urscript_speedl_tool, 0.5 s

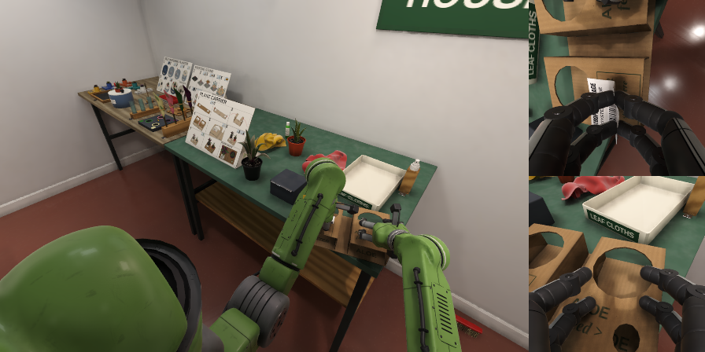R 348 578 527, 6 56 82, 100 0 -7, 50, tips 18 -33 146, 18 33 146, -18 33 146, -18 -32 147. L 183 560 539, 18 92 35, -37 40 -84, 0, tips 19 2 145, 18 -8 145, -18 -5 145, -18 5 146. Base. Head 42 36. Camera 1528, 0 59 81, 100 0 0

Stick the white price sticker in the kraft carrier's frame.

speedl(in_tool([-0.001, 0.000, 0.001, 0.02, 0.00, 0.00]), a=5) # right
rq_move(154) # right
set_thumb([0.000, 0.000, 0.000]) # right
set_index([0.000, 0.000, 0.000]) # right
set_middle([0.000, 0.000, 0.002]) # right
set_ring([0.000, 0.000, 0.000]) # right
speedl(in_tool([-0.002, 0.000, 0.012, -0.20, 0.01, 0.01]), a=5) # left
rq_move(255) # left
set_thumb([0.000, 0.000, 0.000]) # left
set_index([0.000, 0.000, 0.000]) # left
set_middle([0.000, 0.000, 0.000]) # left
set_ring([0.000, 0.000, 0.000]) # left
set_base([0.000, 0.000, 0.000])
set_head([0.00, 0.00])
